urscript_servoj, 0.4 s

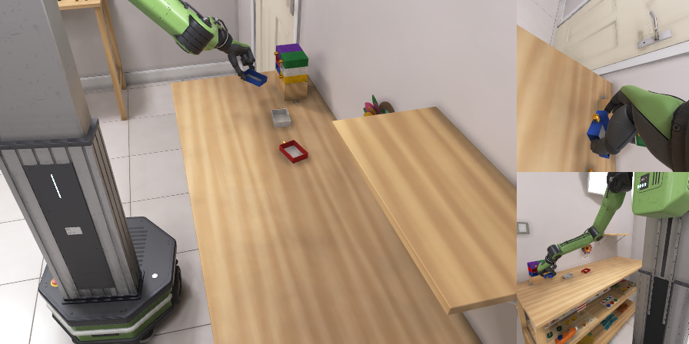R joints -15 46 88 -64 36, 325 -573 97, -36 -42 -83, 84 -54 -9, 32, tips 15 14 124, 15 78 126, 6 45 65, -10 42 58. Torso joints 850. Base. Camera -1163 -516 895, 76 -5 -65, -7 -100 -1
servoj([-0.2672, 0.8079, 1.5282, -1.1163, 0.6289])
rq_move(169)
set_thumb([0.015, 0.014, 0.124])
set_index([0.015, 0.078, 0.126])
set_middle([0.006, 0.045, 0.065])
set_ring([-0.010, 0.042, 0.058])
set_torso([0.850])
set_base([0.000, 0.000, 0.0000])

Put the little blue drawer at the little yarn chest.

servoj([-0.3645, 0.8797, 1.4356, -0.5752, 0.3767])
rq_move(209)
set_thumb([0.015, 0.021, 0.123])
set_index([0.015, 0.071, 0.125])
set_ring([-0.010, 0.041, 0.058])
set_base([0.000, 0.000, 0.0002])
